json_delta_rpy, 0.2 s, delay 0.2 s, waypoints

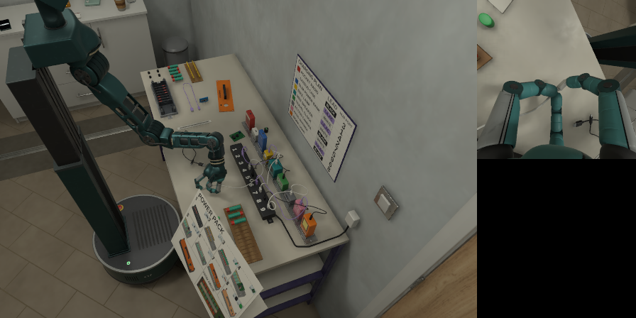R 395 -285 51, -39 4 -92, -37 91 19, 13, tips 0 -8 136, 23 13 146, -9 5 137. Base. Camera 221 -1145 1298, 22 60 -77, 94 -34 1

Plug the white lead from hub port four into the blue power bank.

{"arm": {"position": {"x": 0.3, "y": 0.0, "z": -0.4}, "rotation": {"roll": -0.1, "pitch": 0.0, "yaw": -0.1}, "grip": 0.00, "thumb": {"thumb_x": 0.0, "thumb_y": 2.7, "thumb_z": -2.4}, "index": {"index_x": -7.0, "index_y": -4.0, "index_z": 2.0}, "middle": {"middle_x": 4.5, "middle_y": -2.7, "middle_z": -3.6}}}
